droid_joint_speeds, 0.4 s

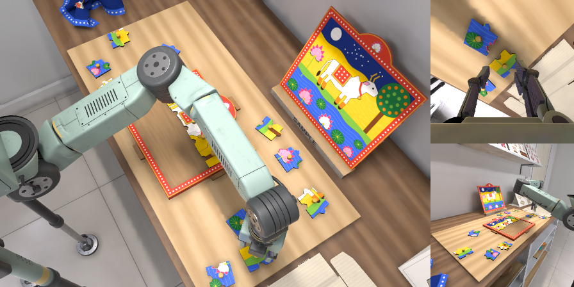R joints -3 108 87 94 71 92 -131, 589 -375 900, 0 0 -100, 64 -77 -1, 50. Torso joints 591. Base. Camera 406 -505 1764, 24 41 -88, 87 -50 0

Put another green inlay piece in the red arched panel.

[0.05, 0.00, 0.02, -0.04, 0.01, 0.00, 0.01, 0.58, 0.000, 0.000, 0.000, 0.000]
